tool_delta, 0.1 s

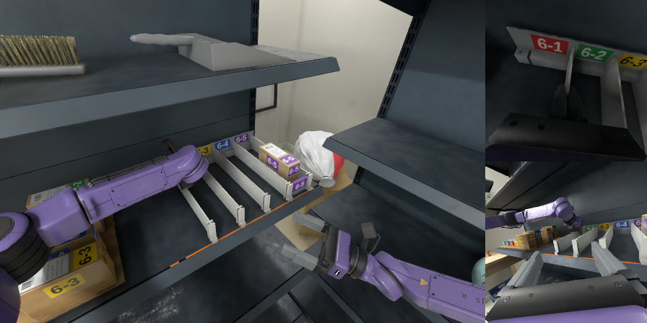R 119 433 334, -90 -15 40, 41 -1 91, 94. L -214 459 567, -40 70 59, 83 0 56, 8. Base. Head 0 34. Camera 1400, 0 57 82, 100 0 0

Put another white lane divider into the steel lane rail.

R500500500500500500501 L499500502500500500515 B500500500
